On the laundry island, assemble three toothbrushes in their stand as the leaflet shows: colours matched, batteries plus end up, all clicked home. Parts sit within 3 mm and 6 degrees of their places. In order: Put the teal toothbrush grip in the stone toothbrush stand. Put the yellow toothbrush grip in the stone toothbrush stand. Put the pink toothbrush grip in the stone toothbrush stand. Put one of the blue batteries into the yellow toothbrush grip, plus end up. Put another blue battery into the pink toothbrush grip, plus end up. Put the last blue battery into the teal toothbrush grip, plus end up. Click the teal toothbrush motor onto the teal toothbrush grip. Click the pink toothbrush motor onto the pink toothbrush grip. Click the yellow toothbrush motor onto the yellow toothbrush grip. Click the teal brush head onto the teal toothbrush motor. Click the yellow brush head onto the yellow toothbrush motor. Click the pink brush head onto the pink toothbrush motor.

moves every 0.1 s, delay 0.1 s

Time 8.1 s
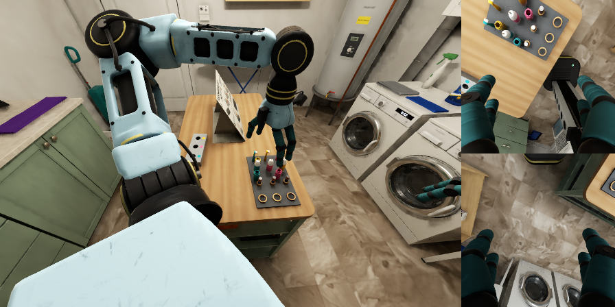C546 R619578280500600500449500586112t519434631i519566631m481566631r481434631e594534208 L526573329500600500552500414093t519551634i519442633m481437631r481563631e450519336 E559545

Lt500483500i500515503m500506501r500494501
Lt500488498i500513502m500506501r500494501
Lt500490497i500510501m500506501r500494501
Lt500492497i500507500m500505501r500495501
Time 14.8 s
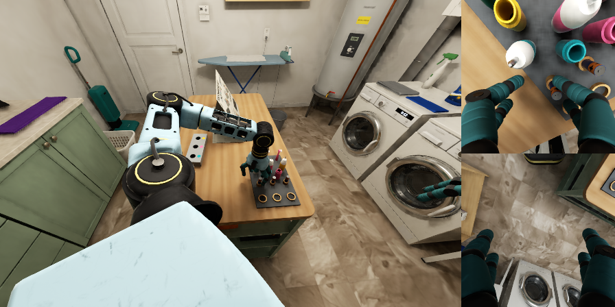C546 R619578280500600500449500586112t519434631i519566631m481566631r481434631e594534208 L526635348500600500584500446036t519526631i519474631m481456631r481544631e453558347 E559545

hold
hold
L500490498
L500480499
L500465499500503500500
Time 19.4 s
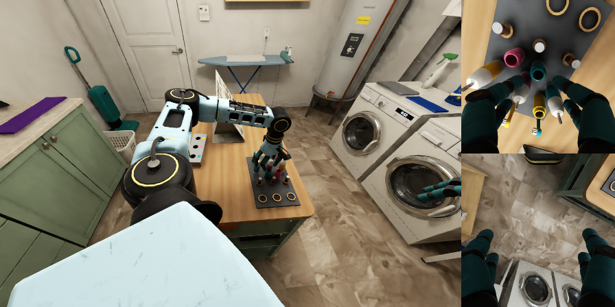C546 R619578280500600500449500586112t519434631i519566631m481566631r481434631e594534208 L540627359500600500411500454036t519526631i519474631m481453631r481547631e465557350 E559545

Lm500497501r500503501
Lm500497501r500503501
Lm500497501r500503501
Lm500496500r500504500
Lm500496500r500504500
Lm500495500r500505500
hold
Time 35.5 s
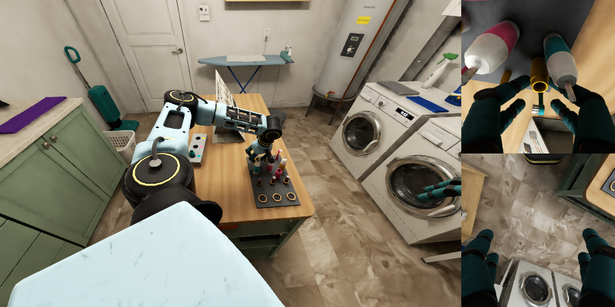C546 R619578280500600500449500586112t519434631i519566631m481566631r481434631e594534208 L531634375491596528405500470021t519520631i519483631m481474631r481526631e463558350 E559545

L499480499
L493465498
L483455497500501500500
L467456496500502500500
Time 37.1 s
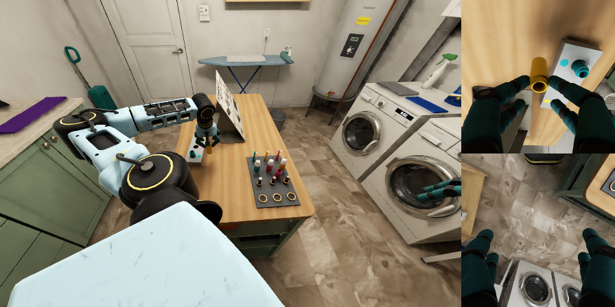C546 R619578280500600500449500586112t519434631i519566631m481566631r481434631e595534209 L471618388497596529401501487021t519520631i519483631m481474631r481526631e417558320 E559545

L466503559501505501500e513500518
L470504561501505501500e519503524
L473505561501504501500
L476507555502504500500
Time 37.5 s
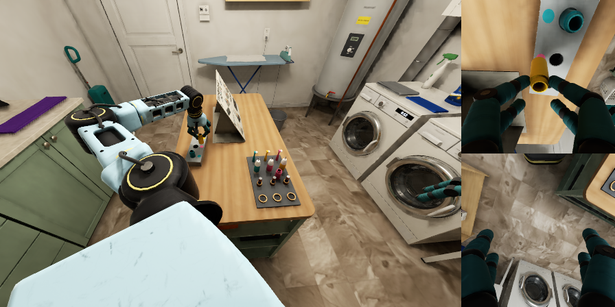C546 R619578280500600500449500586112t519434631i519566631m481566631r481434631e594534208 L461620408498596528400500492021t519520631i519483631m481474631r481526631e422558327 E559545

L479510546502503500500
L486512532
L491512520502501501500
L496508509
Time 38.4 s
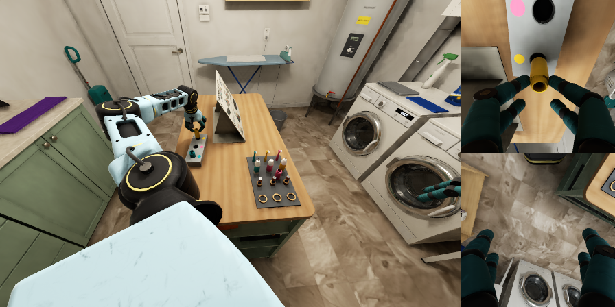C546 R619578280500600500449500586112t519434631i519566631m481566631r481434631e594534208 L454625422498595530400500495021t519520631i519483631m481474631r481526631e430557334 E559545

hold
hold
L501498499
hold
hold
L500499498
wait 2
L500502498
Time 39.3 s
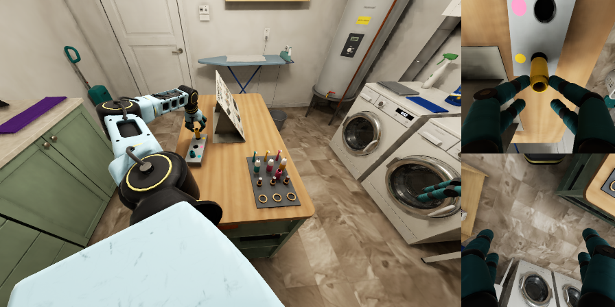C546 R619578280500600500449500586112t519434631i519566631m481566631r481434631e594534208 L455625422498595530400500495021t519520631i519483631m481474631r481526631e430557335 E559545

L500505498
L500508498
L500510498
L500511498
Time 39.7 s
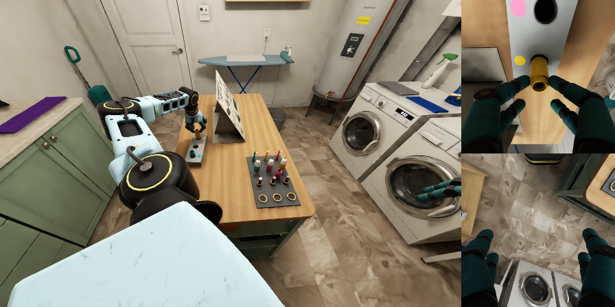C546 R619578280500600500449500586112t519434631i519566631m481566631r481434631e594534208 L455628422498595530400500495021t519520631i519483631m481474631r481526631e430557335 E559545

L500512498
L499512498
L499511499
L499507499
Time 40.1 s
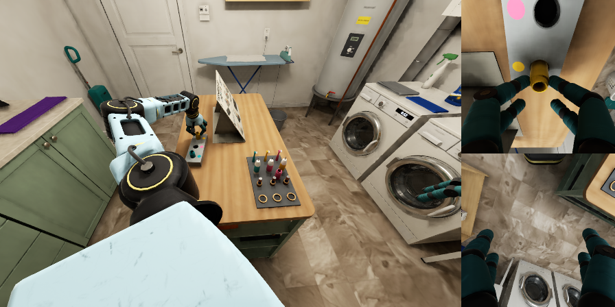C546 R619578280500600500449500586112t519434631i519566631m481566631r481434631e594534208 L455632422498595530400500495021t519520631i519483631m481474631r481526631e431557336 E559545

hold
hold
hold
Lt500510500i500495500m500490501r500510501
Li500496499
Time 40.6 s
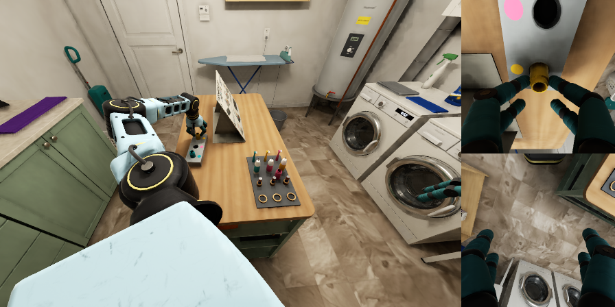C546 R619578280500600500449500586112t519434631i519566631m481566631r481434631e594534208 L455633422498595530400500495023t519522631i519482631m481473631r481527631e432557336 E559545

Lt500509500m500490501r500510501
L500499498t500503500i500494500m500490500r500510500
Lt500499500i500493501m500490500r500510500
Lt500497500m500490499r500510499
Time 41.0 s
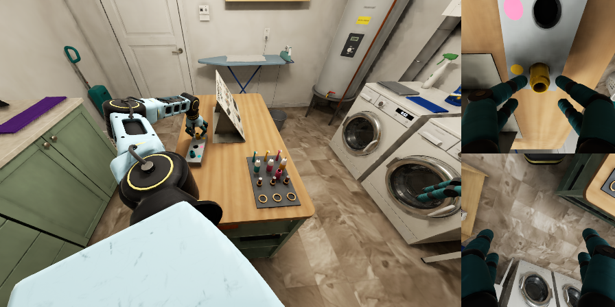C546 R619578280500600500449500586112t519434631i519566631m481566631r481434631e594534208 L455633422498595530400500495037t519530631i519476631m481460632r481540632e432557336 E559545

Li500497500m500491499r500509499
Li500499500m500493500r500507500
hold
Lm500497500r500503500
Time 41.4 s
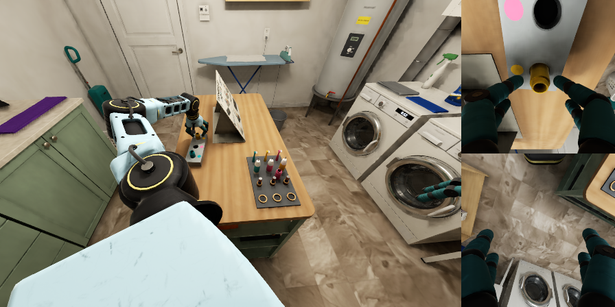C546 R619578280500600500449500586112t519434631i519566631m481566631r481434631e594534208 L455633422498595530400500495038t519527631i519473631m481451632r481549632e432557336 E559545

Lm500497500r500504500
Lm500497500
Lm500497500r500503500
Lm500497500r500503500
L500494499m500497500r500503500
L500484499m500497500r500503500
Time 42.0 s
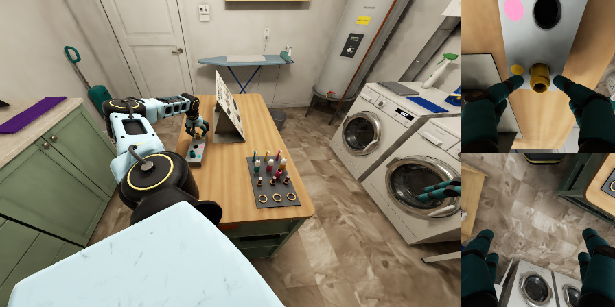C546 R619578280500600500449500586112t519434631i519566631m481566631r481434631e594534208 L455633422498595530400500495038t519527631i519473631m481447632r481554632e432557336 E559545

L500469498m500497500r500503500
L500453498m500497500r500503500
L499440498m500497500r500503500e494500496
L499431499m500497500r500503500e497500498
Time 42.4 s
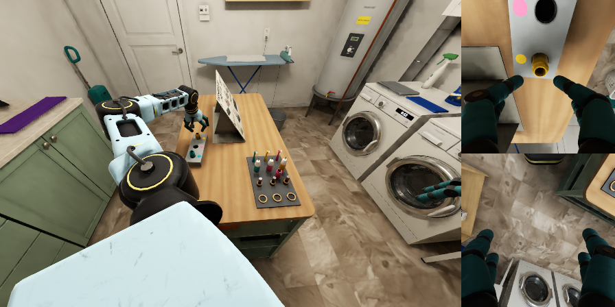C546 R619578280500600500449500586112t519434631i519566631m481566631r481434631e594534208 L455620422499595530400500495038t519527631i519473631m481443632r481558632e429557334 E559545

L499427499m500497500r500503500
L500426499m500497500r500503500
L500426499m500497499r500503499
L500426498m500497499r500503499
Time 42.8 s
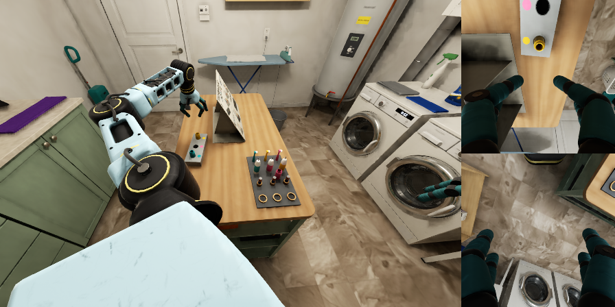C546 R619578280500600500449500586112t519434631i519566631m481566631r481434631e594534208 L455596422499595530400500496038t519527631i519473631m481439632r481561632e429556334 E559545

L504428495499500501500
L513432490m500498500r500501500
L527447482497500500500
L542469472496500500500
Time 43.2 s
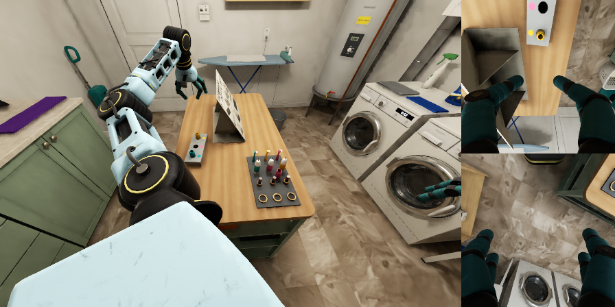C546 R619578280500600500449500586112t519434631i519566631m481566631r481434631e594534208 L458574420499596529400500496038t519527631i519473631m481437631r481563631e434553338 E559545

L553492466495500500500
L557509462495500500500
L559519461494500500500
L558523461494500499500
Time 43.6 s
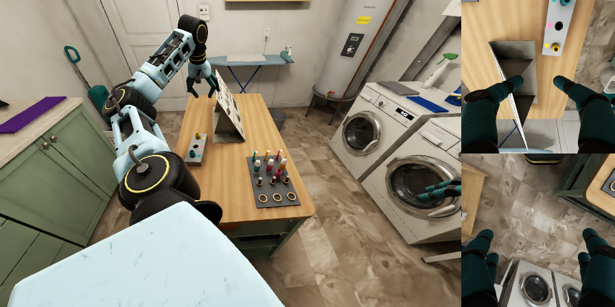C546 R619578280500600500449500586112t519434631i519566631m481566631r481434631e594534208 L476574409498597524400499496038t519527631i519473631m481436631r481563631e436552339 E559545

L559525461494500499500
L559525460494500499500
L559525460494500499500
L559525460493500499500
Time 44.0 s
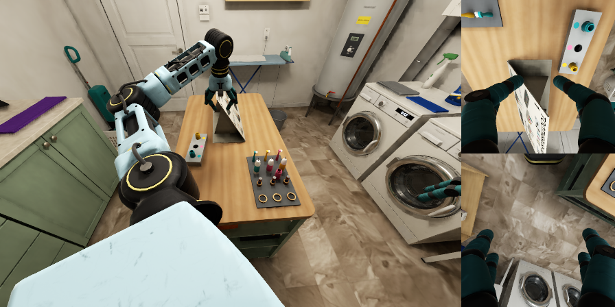C546 R619578280500600500449500586112t519434631i519566631m481566631r481434631e594534208 L495582396498598519400499495038t519527631i519473631m481436631r481563631e439552341 E559545

L559524461493501499500
L559525461494501499500
L559525461494500498500
Re499500502 L559525460494500498500e534498513
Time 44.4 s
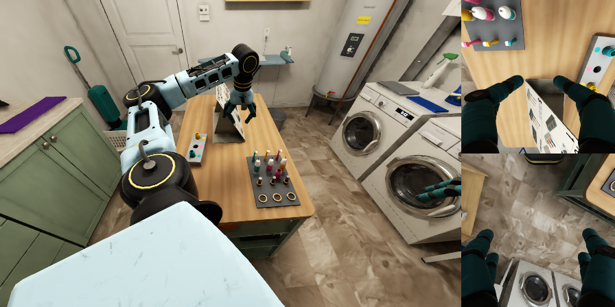C546 R619578280500600500449500586112t519434631i519566631m481566631r481434631e594534208 L515590384499599512400499496038t519527631i519473631m481436631r481563631e447552345 E559545

L559525460494500499500
L558524460495500499500
L558526461495500499500
L557529462495500499500
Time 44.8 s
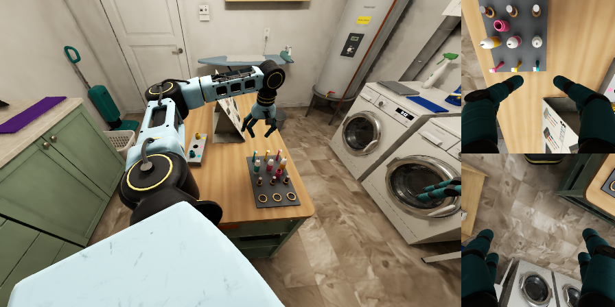C546 R619578280500600500449500586112t519434631i519566631m481566631r481434631e594534208 L534599372499600506400499495038t519527631i519473631m481436631r481563631e460552349 E559545

L553536464495500499500
L547544467495500498500
L536550474
L524552482
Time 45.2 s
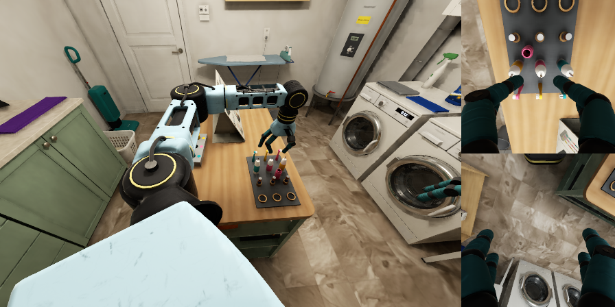C546 R619578280500600500449500586112t519434631i519566631m481566631r481434631e594534208 L550612361499600501400499495038t519527631i519473631m481436631r481563631e474555351 E559545

L513546489499500499500
L505536494e510509499
L501524497
L500513498
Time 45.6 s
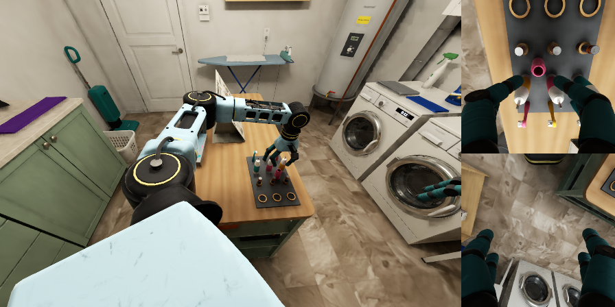C546 R619578280500600500449500586112t519434631i519566631m481566631r481434631e594534208 L553625359500600500400500495038t519527631i519473631m481436631r481563631e478559350 E559545

hold
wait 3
Lt500498500i500501500
hold
Lt500499500
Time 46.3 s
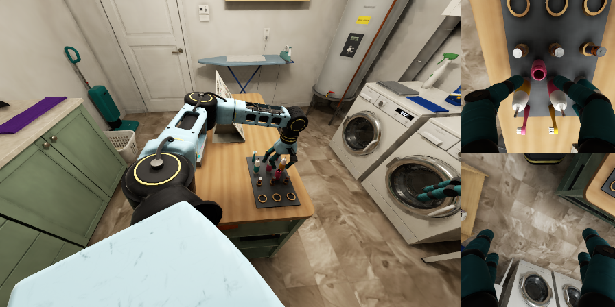C546 R619578280500600500449500586112t519434631i519566631m481566631r481434631e594534208 L553627359500600500400500495035t519526631i519474631m481436631r481563631e478559350 E559545

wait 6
L499505499
L499511499
L499517499
L499518498
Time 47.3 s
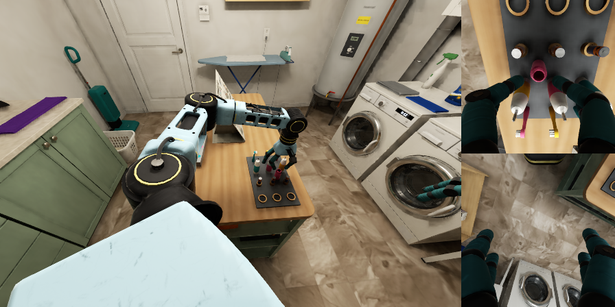C546 R619578280500600500449500586112t519434631i519566631m481566631r481434631e594534208 L553630359500600500400500495035t519526631i519474631m481436631r481563631e478560350 E559545

L499517498
L500512498
L499507499
hold
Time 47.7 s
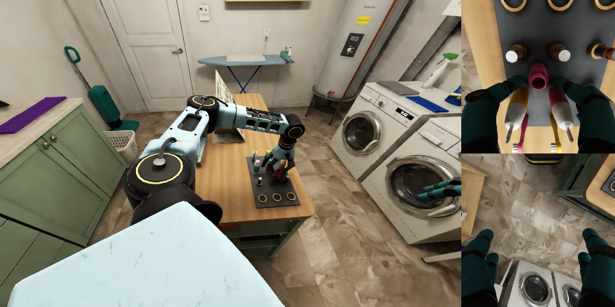C546 R619578280500600500449500586112t519434631i519566631m481566631r481434631e594534208 L553635359500600500400500495035t519526631i519474631m481436631r481563631e479562350 E559545

hold
hold
L500499498t500494500i500506500
Li500505500
Li500505500
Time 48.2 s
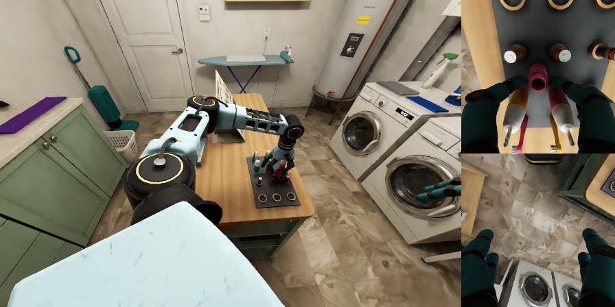C546 R619578280500600500449500586112t519434631i519566631m481566631r481434631e594534208 L553635359500600500400500495030t519523631i519477631m481436631r481563631e479562350 E559545

Li500506500
hold
hold
Li500505499
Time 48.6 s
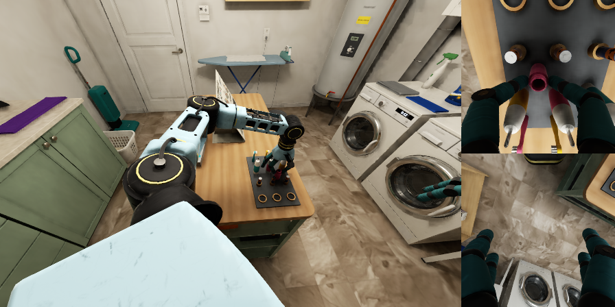C546 R619578280500600500449500586112t519434631i519566631m481566631r481434631e594534208 L553635359500600500400500495023t519520631i519481632m481436631r481563631e479562350 E559545

Lt500498500i500507499
Li500507498
Lt500497500i500507498
Lt500495500i500507498
Lt500494499
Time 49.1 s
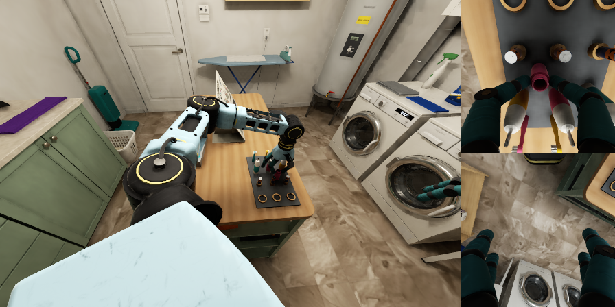C546 R619578280500600500449500586112t519434631i519566631m481566631r481434631e594534208 L553635359500600500400500495022t519521632i519483631m481436631r481563631e479562350 E559545

hold
hold
hold
hold
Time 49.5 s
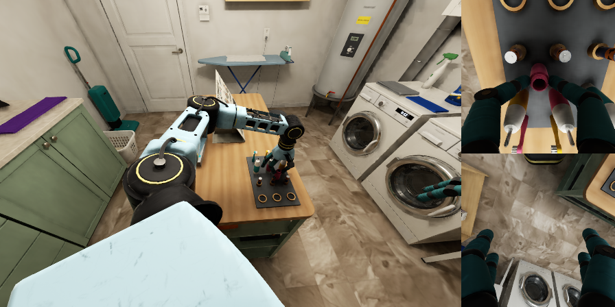C546 R619578280500600500449500586112t519434631i519566631m481566631r481434631e594534208 L553635359500600500400500495021t519520632i519483632m481436631r481563631e479562350 E559545

L499500499
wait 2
L499491499
L499480499
L500462498
L498448498
